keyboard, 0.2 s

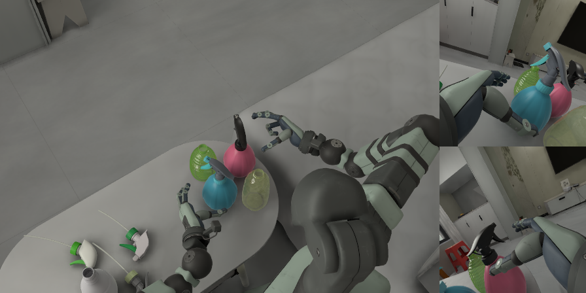R 119 1057 724, -97 12 -19, -21 -18 96, 81, tips 12 -11 103, 20 89 104, 5 90 106, -8 34 55. L -27 1105 548, 53 37 76, 82 0 -57, 81, tips 13 20 98, 18 -98 99, 4 -99 100, -10 -99 97. Camera 1624, 1 84 54, 100 -1 0

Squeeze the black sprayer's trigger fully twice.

esc
